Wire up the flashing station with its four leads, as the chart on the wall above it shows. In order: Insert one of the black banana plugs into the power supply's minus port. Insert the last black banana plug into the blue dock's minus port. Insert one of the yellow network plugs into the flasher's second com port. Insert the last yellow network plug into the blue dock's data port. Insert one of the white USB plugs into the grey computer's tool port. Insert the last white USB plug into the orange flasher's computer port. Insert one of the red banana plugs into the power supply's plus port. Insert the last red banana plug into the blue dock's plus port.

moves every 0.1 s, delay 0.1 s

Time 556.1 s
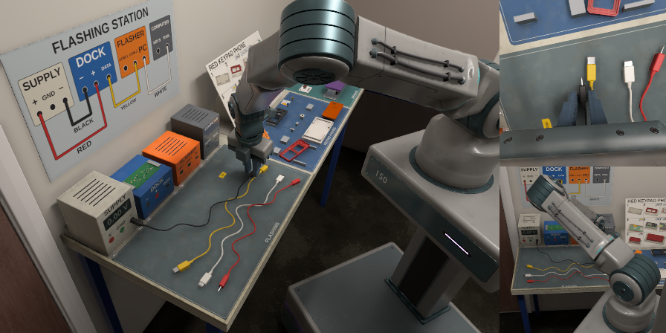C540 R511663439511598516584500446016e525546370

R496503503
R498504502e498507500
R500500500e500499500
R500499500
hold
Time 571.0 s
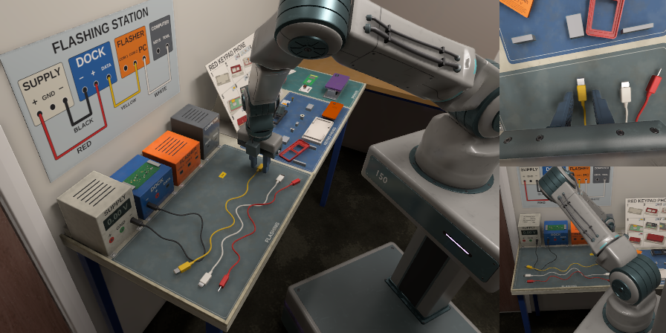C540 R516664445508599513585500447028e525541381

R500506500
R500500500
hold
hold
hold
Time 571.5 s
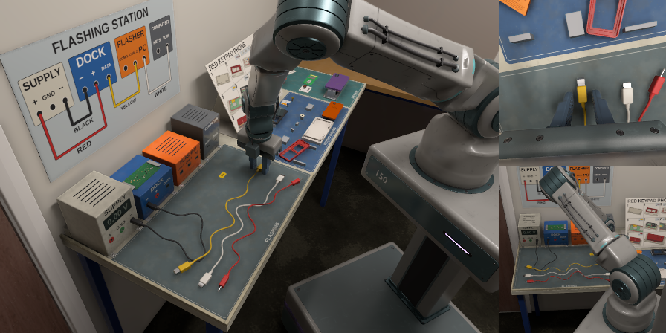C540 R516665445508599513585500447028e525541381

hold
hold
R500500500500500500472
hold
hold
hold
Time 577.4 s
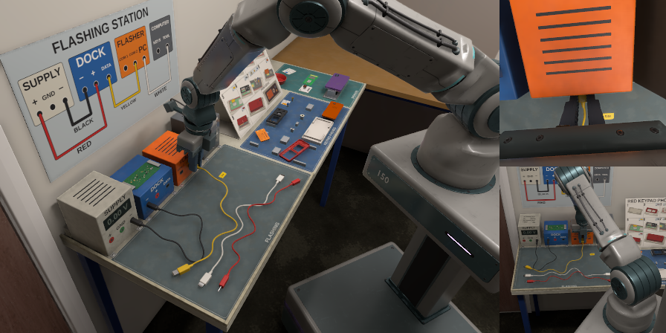C540 R473657435490599505544500590012e525537393

hold
hold
hold
hold
hold
R499502501
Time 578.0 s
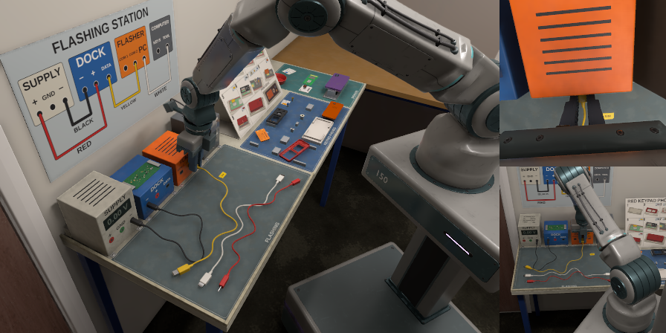C540 R473657435490599505544500590012e526536393

R501502500
hold
hold
hold
hold
R501502499500500499513
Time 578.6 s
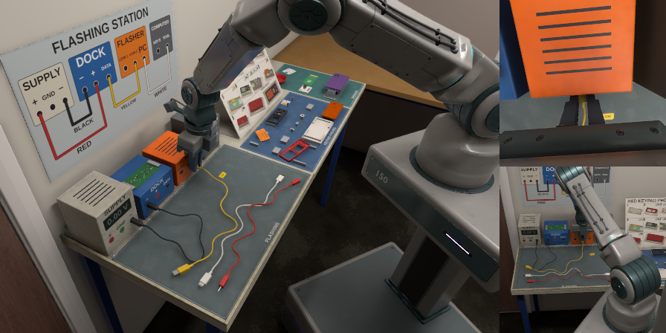C540 R473657435490599505544500590012e526535393

hold
hold
hold
R501498500
R502490499
R504481495500499501500
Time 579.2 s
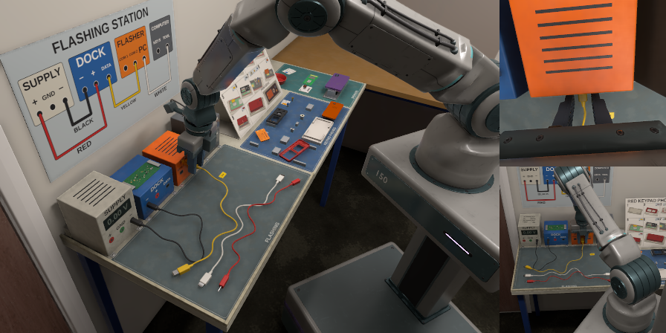C540 R473656435491599505544499590025e526535393

R509474483500494501500
R515473471500489501500
R518477459501485502500
R519484452501483502497
R513492450501481502500
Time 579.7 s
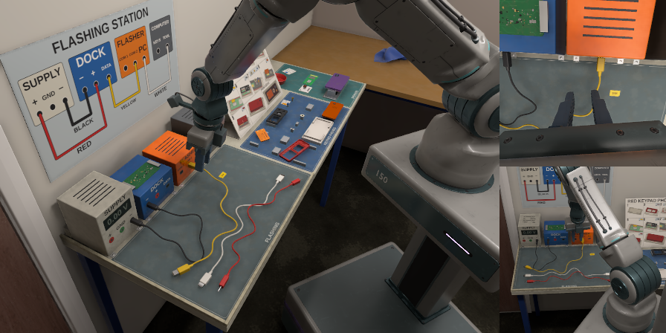C540 R481644419486599504525500597022e536519386

R505498451500480501500
R498504452500480500500
R494507452500480500500e500504482
R492508453499480500500e498507482
R492508453499481500500e497508484
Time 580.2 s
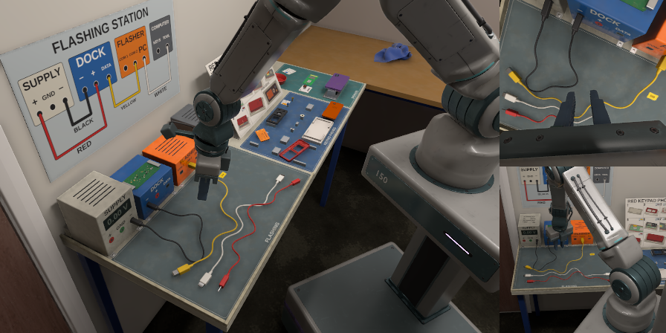C540 R481646393485599499489500599022e539518378

R491508454500481500500
R491508454500480500500
R492508453500480500500
R492509455500481500500
R493515460499483500500
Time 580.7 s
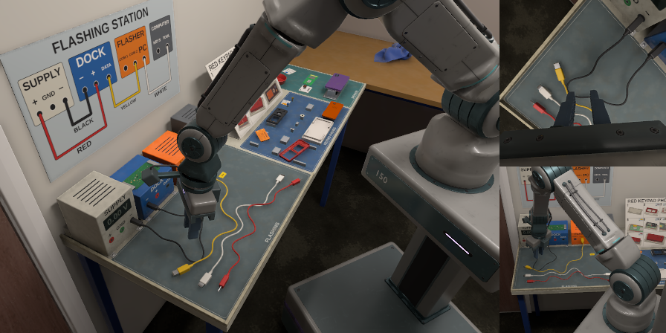C540 R477650369487599494456500590022e538523369

R494522468499486500500
R496524481500492500500
R499521492500497500500
R500512498
hold
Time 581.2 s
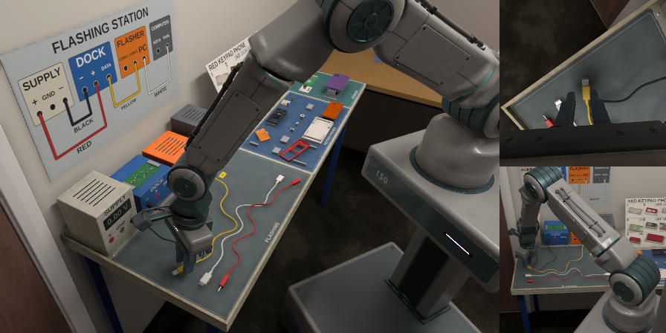C540 R475660360488599492444500583022e533531366

R500499500500500501500
hold
R500500501
hold
hold
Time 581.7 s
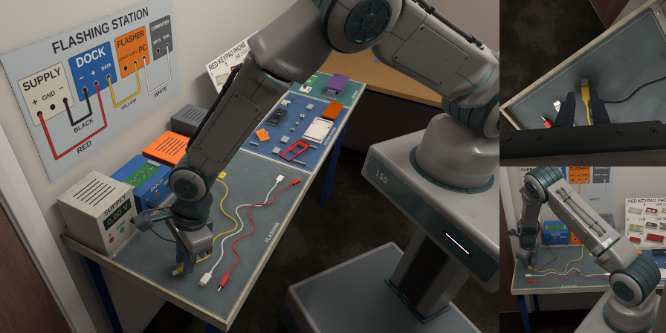C540 R475660360487599492444500583022e533531367

R499500500
R497500502
R497501503500501500500
R498503503
R500505501
R500506500
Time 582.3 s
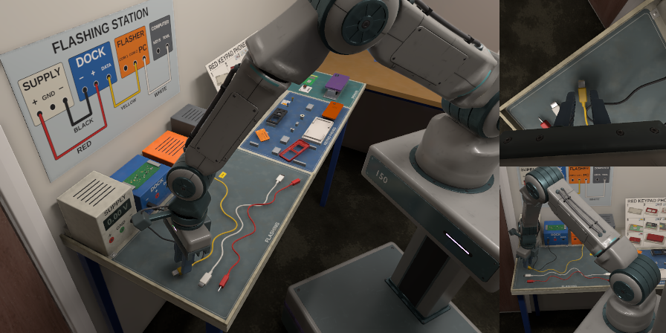C540 R474661361487599492445500583022e532532367

R500506500
R500506500
R500506500
R500506500
R500506500
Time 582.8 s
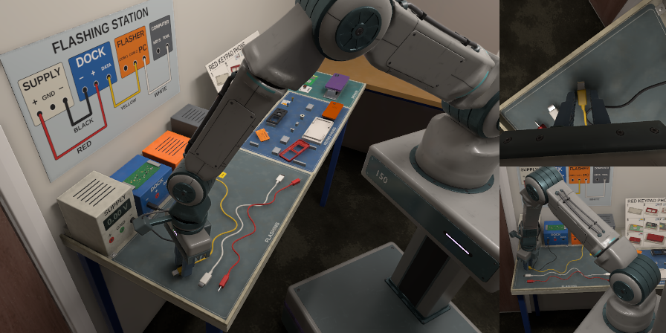C540 R474665361487599492445500583022e531534367

R500506500
R500500500
hold
hold
hold
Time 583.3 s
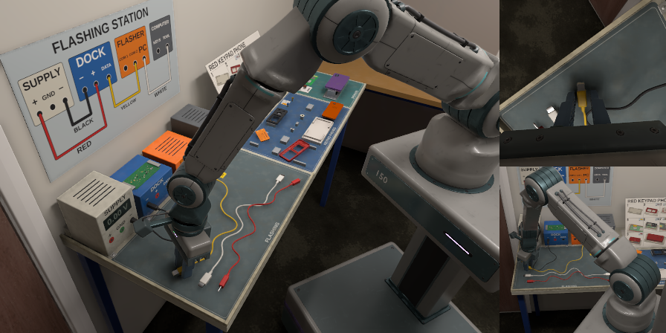C540 R474665361487599492445500583022e531535367

hold
hold
R503500502
R505499503500500500478
R505499503
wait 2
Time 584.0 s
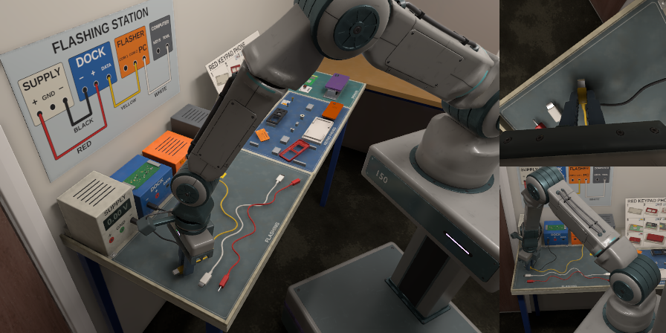C540 R476665362487599492445500583012e531534368

R499498500
R499490501
R500481503500502500500
R501475510500507500500
R502475517500512500500
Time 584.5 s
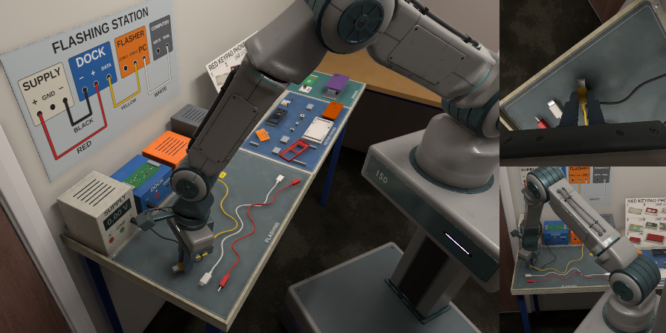C540 R475660363487599492446500584012e534529368

R502478524500516499500
R502482526500518499500
R501484528500519500500
R501486528500520500500
R500488529500519500500
